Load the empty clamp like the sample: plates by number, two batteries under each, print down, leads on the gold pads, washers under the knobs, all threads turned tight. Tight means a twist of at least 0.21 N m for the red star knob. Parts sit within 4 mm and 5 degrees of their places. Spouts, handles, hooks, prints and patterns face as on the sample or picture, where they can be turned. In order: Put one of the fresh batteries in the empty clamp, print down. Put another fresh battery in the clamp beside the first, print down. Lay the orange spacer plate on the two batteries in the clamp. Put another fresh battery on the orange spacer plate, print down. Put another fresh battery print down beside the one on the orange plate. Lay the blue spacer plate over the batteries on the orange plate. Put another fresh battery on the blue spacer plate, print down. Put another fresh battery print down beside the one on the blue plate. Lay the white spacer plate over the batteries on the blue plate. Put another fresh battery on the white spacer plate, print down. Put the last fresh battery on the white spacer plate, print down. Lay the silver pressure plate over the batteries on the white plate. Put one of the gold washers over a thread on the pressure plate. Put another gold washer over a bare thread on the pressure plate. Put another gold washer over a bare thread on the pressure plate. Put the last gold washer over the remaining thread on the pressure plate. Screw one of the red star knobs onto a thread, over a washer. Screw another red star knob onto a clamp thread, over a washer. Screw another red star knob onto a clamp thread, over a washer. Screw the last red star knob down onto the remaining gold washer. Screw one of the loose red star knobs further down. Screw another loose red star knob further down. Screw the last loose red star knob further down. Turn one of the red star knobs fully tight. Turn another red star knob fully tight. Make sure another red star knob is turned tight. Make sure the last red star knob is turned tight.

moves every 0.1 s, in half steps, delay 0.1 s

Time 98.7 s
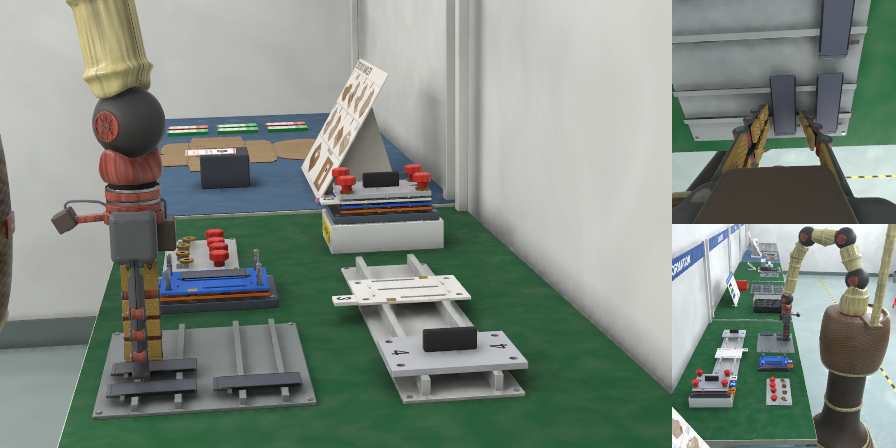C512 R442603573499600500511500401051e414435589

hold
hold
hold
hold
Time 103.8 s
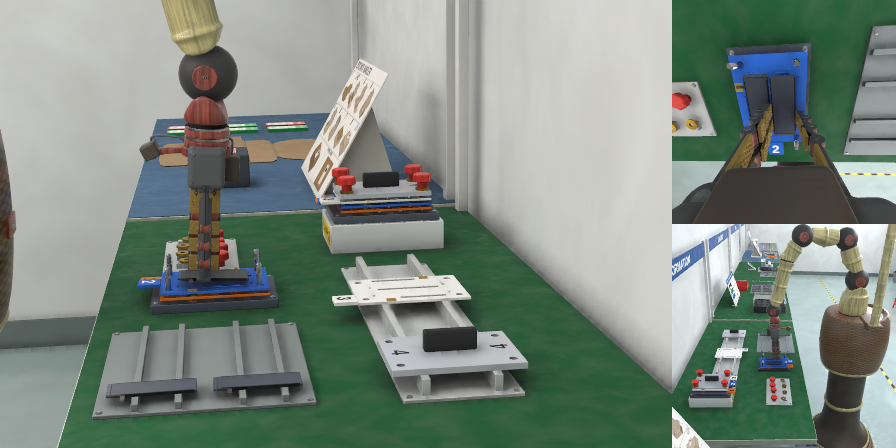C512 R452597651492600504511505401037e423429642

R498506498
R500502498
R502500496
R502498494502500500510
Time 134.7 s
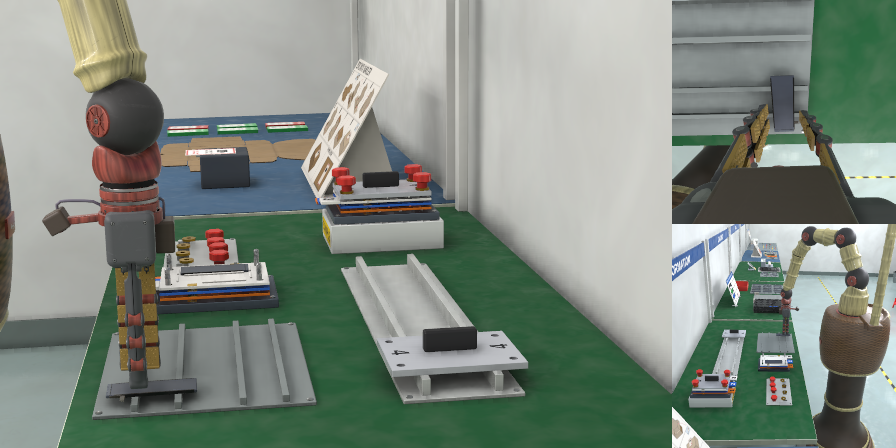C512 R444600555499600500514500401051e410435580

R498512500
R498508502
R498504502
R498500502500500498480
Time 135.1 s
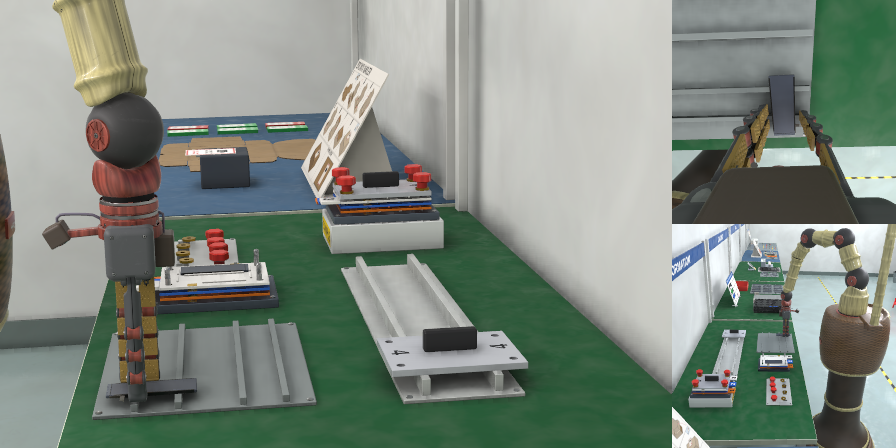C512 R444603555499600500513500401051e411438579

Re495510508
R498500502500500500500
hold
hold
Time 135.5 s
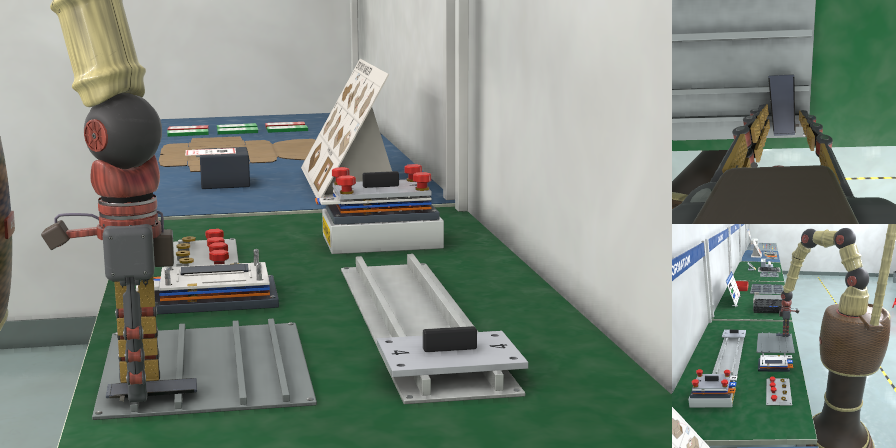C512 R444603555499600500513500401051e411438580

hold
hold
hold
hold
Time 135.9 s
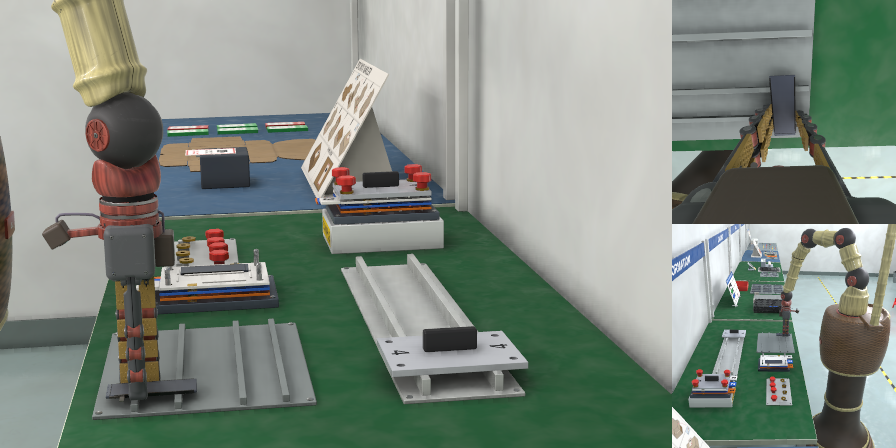C512 R444603555499600500513500401038e411438580

R498500502500498500492
hold
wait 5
R498492502
R498480504
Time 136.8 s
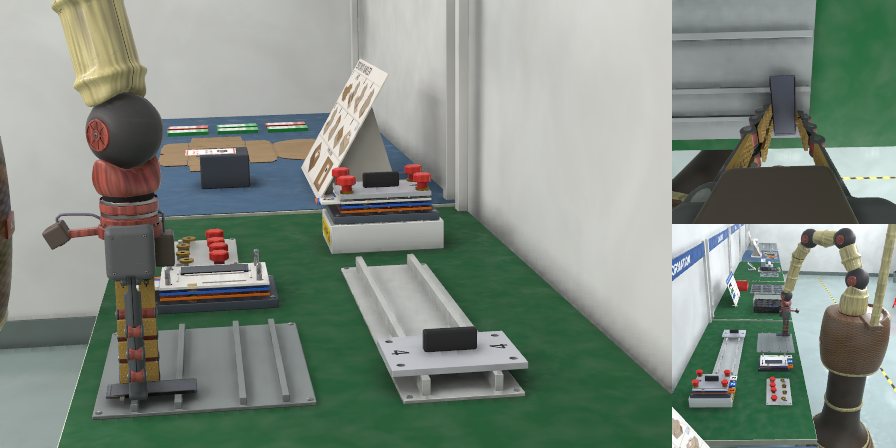C512 R444603555499600500514500401037e411438580

R499452510
R499430520
R503428546e485448543
R505444575e492460556
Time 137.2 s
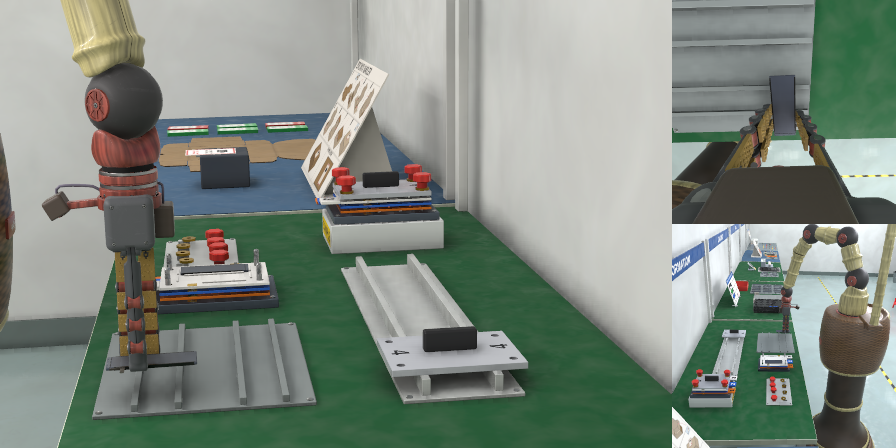C512 R444594557499600500513500401037e408432583

R507468599502502502500
R510486611
R510498615504500502500
R510498617504500502500
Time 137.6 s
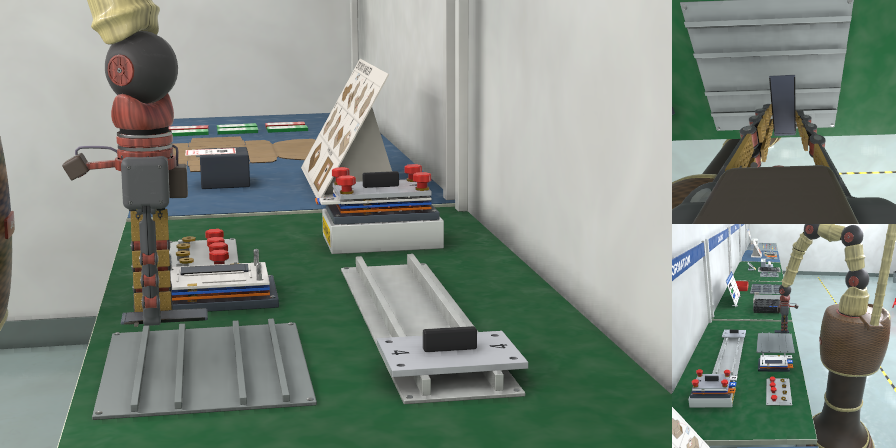C512 R446588578498600499513500401037e408424596

R508498617506502502500
R508496617506502502500
R508496617
R510498617504502502500
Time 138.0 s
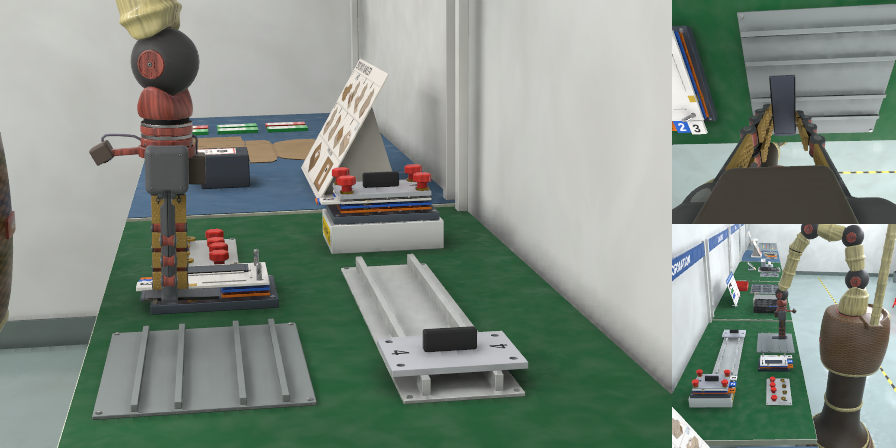C512 R448588601496600502512502401037e412423609

R510498617504502504500
R510498617506500504500
R512498617506500502500
R510498617
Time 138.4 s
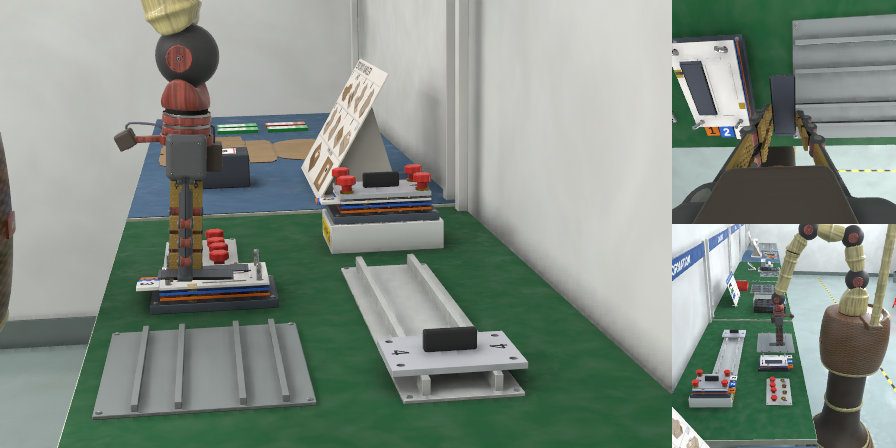C512 R450588625493600503512504401037e415423624

R510498611504502500500
R509500601
R507512575
R505524546504500500500
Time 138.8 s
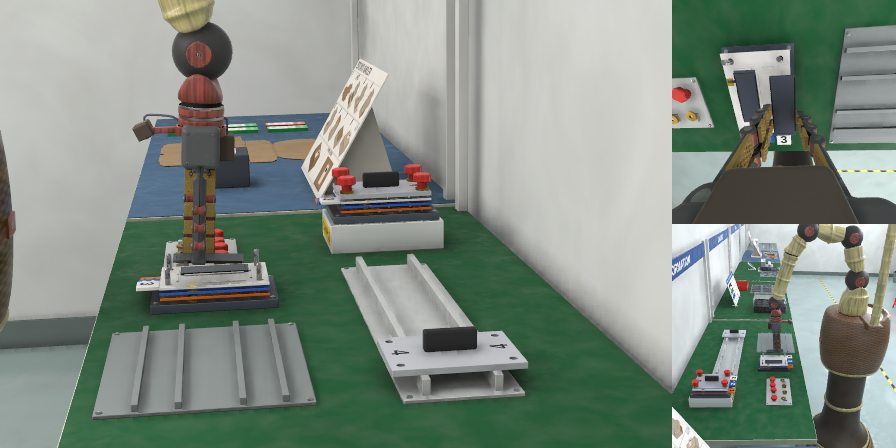C512 R452589647493600504511504401037e416423638

R503528520
R502524504502500500500
R498514498
hold
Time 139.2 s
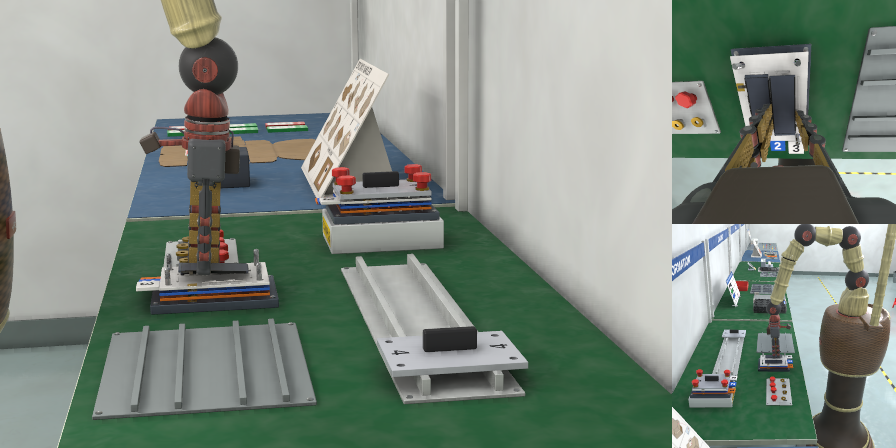C512 R452594652492600505511506401037e419428642

hold
hold
hold
hold
R500496496
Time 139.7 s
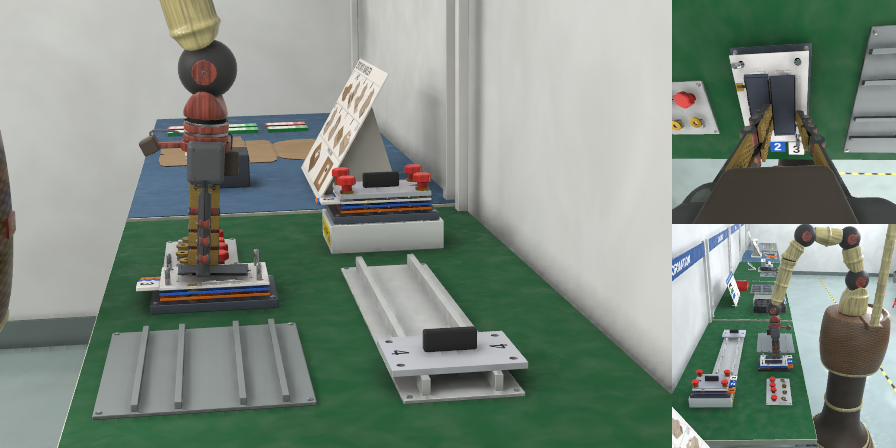C512 R452595652492600505511506401037e419429642

R500496494
hold
hold
hold
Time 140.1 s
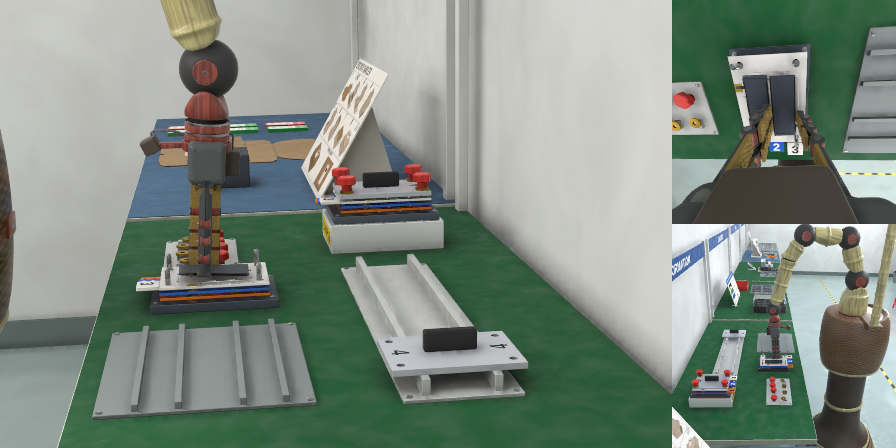C512 R453595651492600505511506401037e420429641

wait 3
R498502498
R498506496
R498506496
R498502498
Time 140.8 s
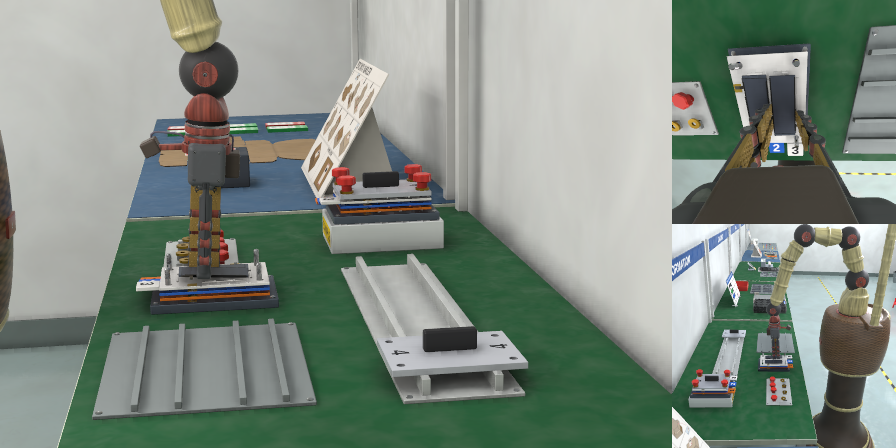C512 R453596651492600505511506401037e420430641

R500500496
R502500496500500500510
R502498496500500500507
R500498496
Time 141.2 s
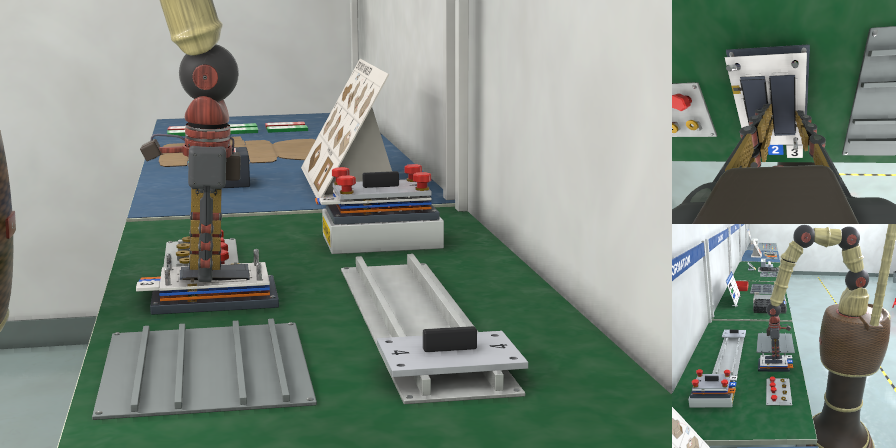C512 R453596651493600505511506401037e420430641

hold
R498498498
hold
hold
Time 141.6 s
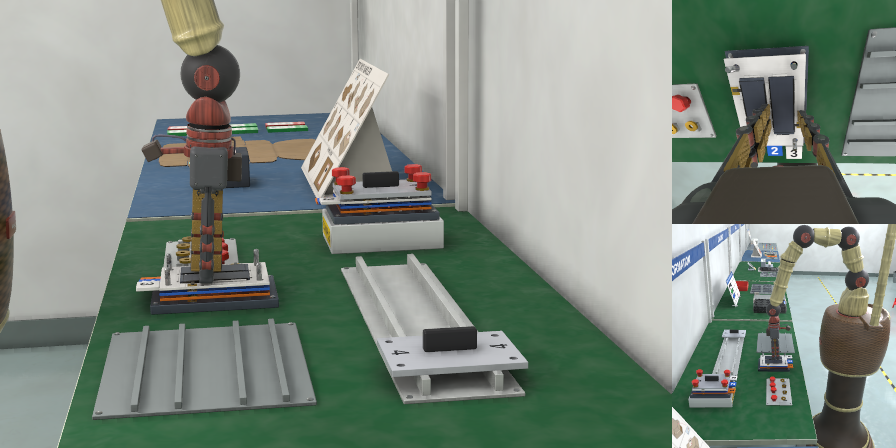C512 R453596651492600505511505401045e421430641

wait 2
R498490498
R498480498
R500466496
R502460494500500500492
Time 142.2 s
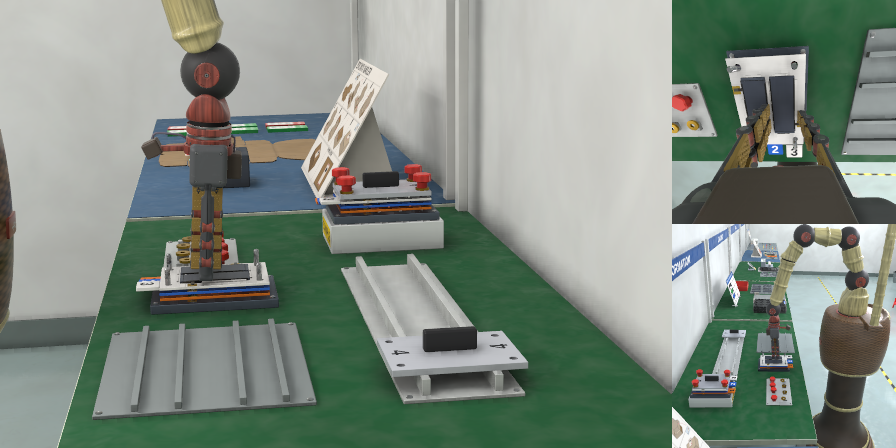C512 R453595651492600505511505401045e420429641

R515468481
R530484466
R554496446
R569498429
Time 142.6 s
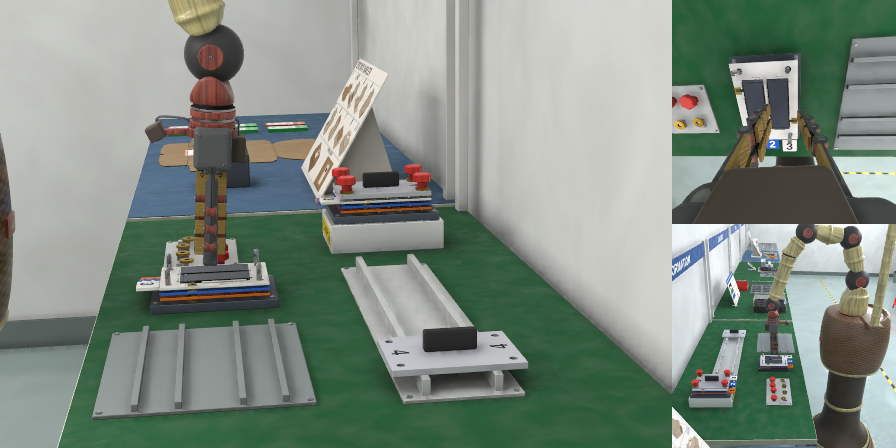C512 R456589647492600505511505401041e419425638

R578498419
R578496417498500498500
R578496419498500496500
R578496419496500496500
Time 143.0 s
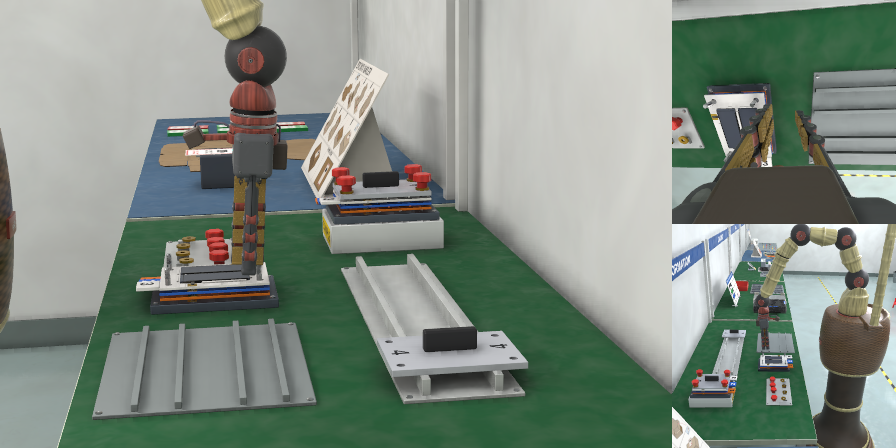C512 R472590632492600505511506401037e425430629

R580498419496500496500
R580498417496500496500
R580498419496500496500
R580496419496500494500
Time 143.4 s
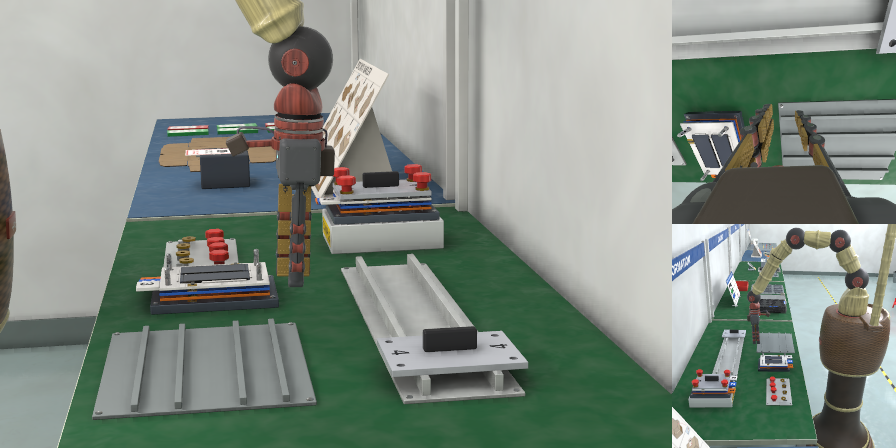C512 R489590615494600503511504401037e431436620

R580496419
R578496419496500496500
R580496421496500496500
R580498421496500496500
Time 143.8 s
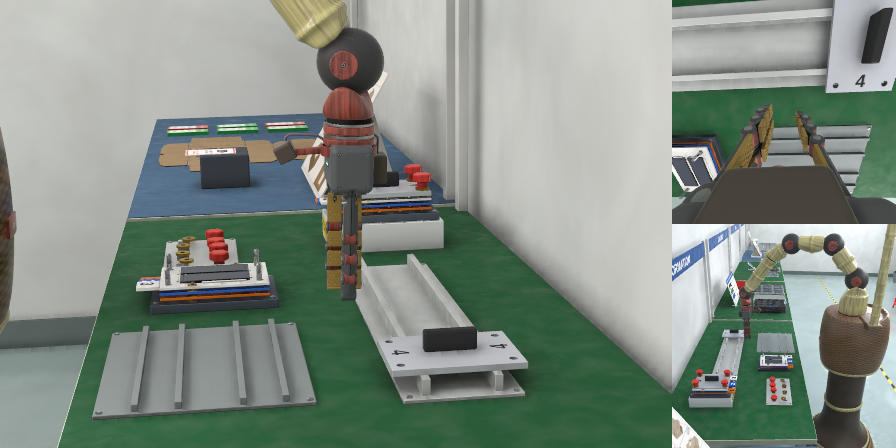C512 R506589598496600502511502401037e437444611

R580496419
R578496421498500496500
R573496425
R565498434
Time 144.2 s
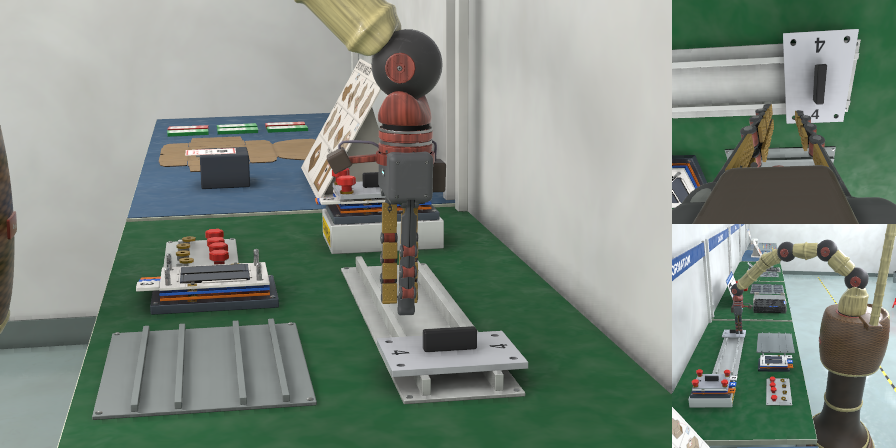C512 R523589582497600501511501401037e443457603

R547498453
R528496472
R511496489
hold
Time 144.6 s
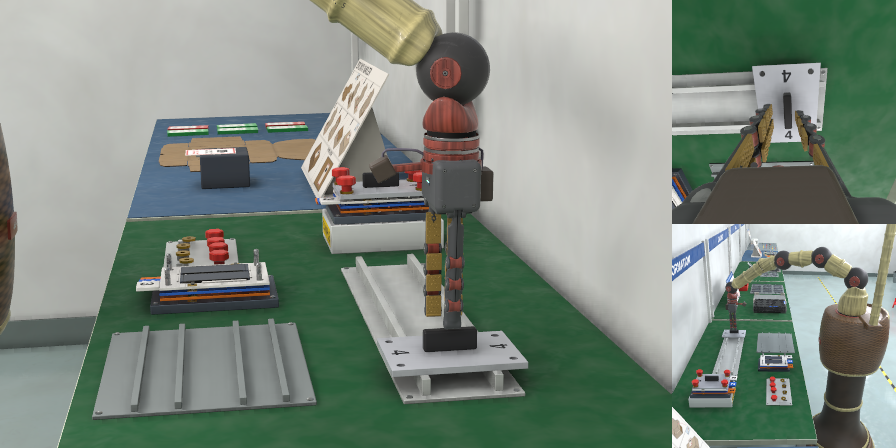C512 R534590571498600501511501401037e447468598

R498496504498500498500
hold
R498496502
hold
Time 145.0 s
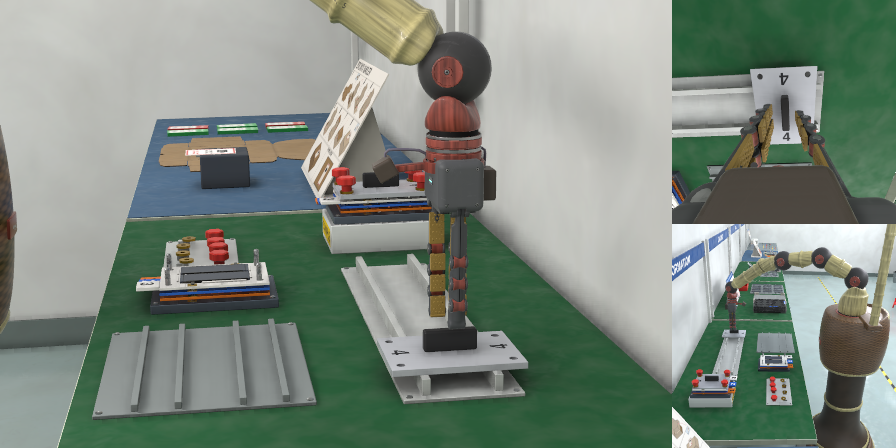C512 R534590570499600500511500401037e447469598

hold
hold
R496494504
R493494508
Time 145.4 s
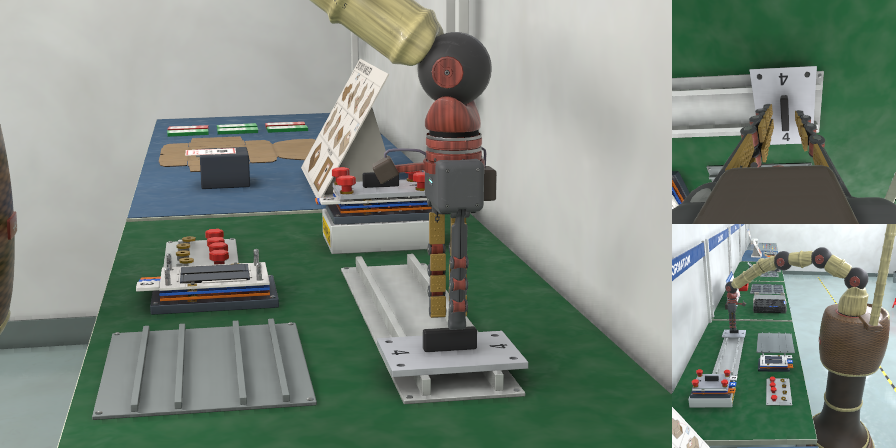C512 R534590570499600500511500401037e447469597

hold
hold
hold
hold
hold
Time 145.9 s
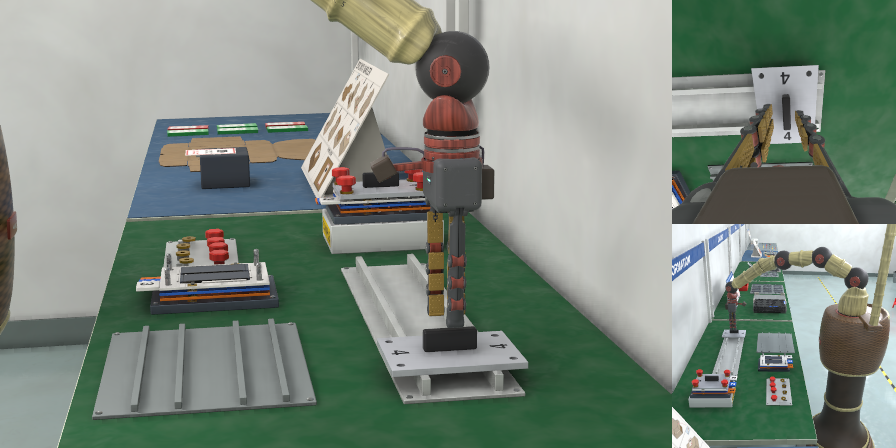C512 R534590571499600500511500401037e446468598

hold
R494506498
R492518493
R492526493
R496522496
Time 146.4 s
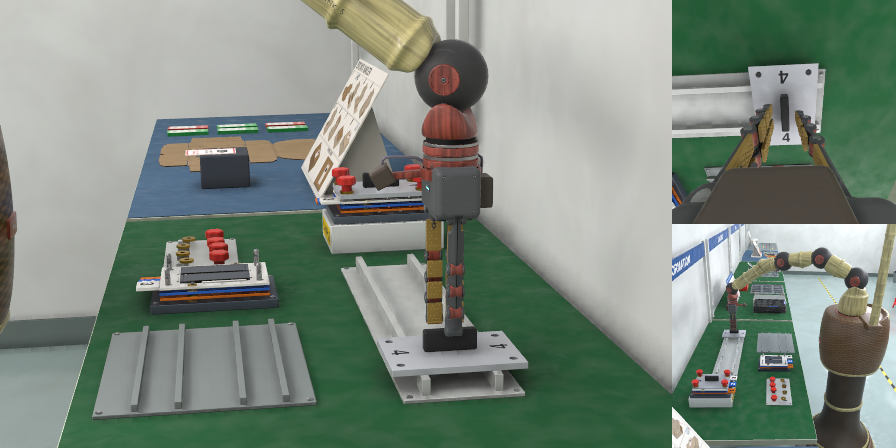C512 R533593570499600500511500401037e447470597

R496516500
R496508502
hold
hold
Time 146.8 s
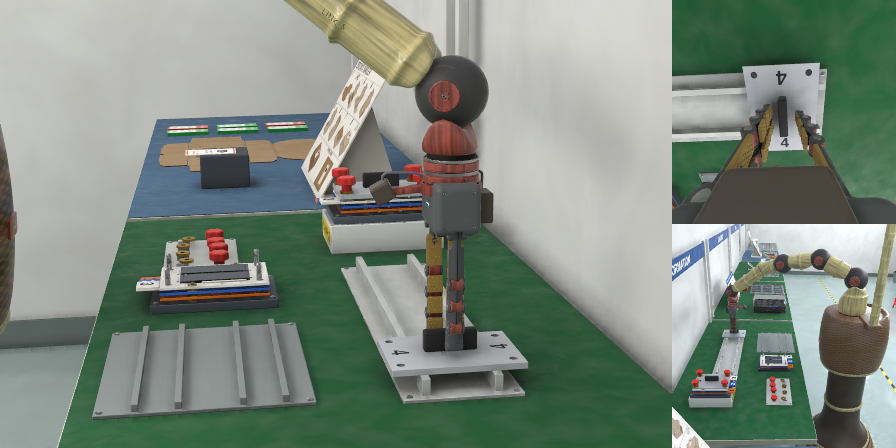C512 R533596569499600500511500401037e447473597

R496496502500500500471
hold
hold
hold
hold
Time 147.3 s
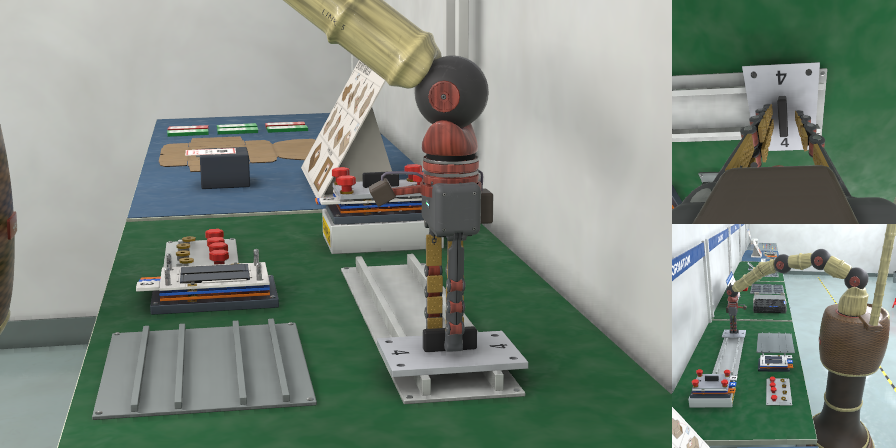C512 R533596569499600500511500401036e447473597

hold
hold
hold
R498496502
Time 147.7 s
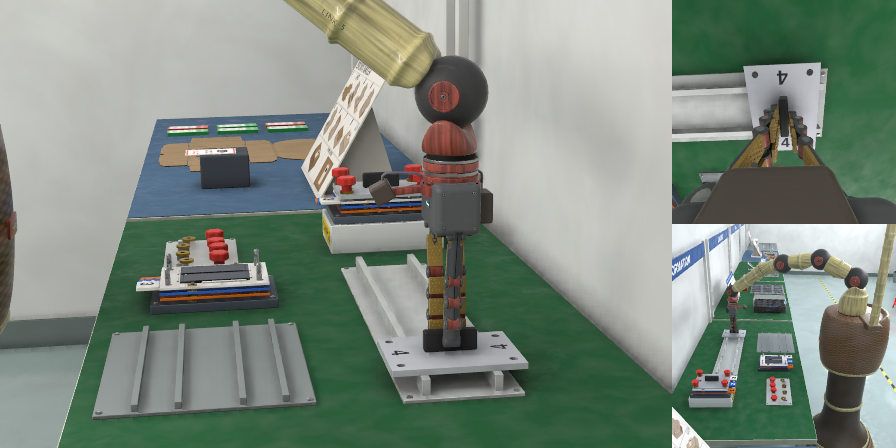C512 R533596569499600500511500401014e447473597

hold
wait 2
R498486502
R498474502
R496448506
